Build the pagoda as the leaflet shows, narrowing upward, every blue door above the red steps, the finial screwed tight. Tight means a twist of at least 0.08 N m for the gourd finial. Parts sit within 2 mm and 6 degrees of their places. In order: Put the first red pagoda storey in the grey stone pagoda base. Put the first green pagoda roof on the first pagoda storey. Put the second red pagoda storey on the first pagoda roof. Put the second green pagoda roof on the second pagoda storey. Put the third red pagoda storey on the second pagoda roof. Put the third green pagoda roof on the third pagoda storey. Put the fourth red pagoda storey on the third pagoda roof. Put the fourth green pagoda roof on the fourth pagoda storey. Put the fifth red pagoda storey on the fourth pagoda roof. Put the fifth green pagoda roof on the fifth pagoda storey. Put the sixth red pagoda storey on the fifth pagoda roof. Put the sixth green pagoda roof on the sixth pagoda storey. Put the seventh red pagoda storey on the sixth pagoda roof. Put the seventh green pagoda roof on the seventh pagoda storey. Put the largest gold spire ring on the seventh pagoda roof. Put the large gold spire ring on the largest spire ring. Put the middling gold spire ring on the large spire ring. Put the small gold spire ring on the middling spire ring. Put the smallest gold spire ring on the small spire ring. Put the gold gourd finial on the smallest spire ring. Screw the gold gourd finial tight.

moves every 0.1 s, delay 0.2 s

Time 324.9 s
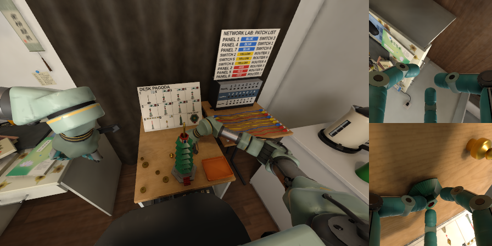C541 R493649366444581518423441525025t500486632i520512647m480512648e582601313 L416582302448583520578556473029t500514633i523487647m477487647e383515269

Ri492495498m508495498
hold
Ri491495497m510494496
Rm510494496
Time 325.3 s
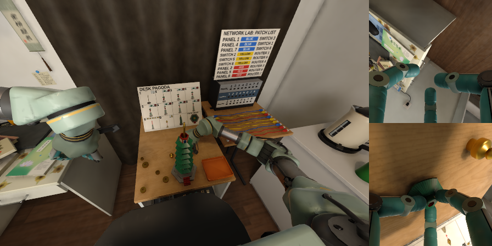C541 R493649366444581518423441525015t500485632i514507648m486508648e582601313 L416582302448583520578556473029t500514633i523487647m477487647e383515269

Rm510495496
Rt500501500i491497497
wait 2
R501499499
R501498499
R501497499
R500495499
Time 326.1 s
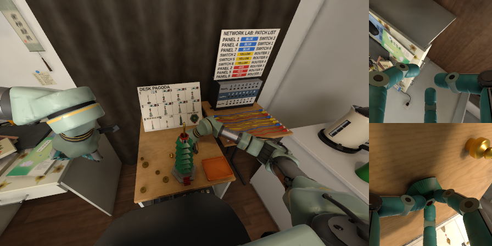C541 R493648366444581518423441525013t500485633i513506649m487506649e583601313 L416582302448583520578556473029t500514633i523487647m477487647e383515269

R500493499
R500489499
R500479498
R501466497
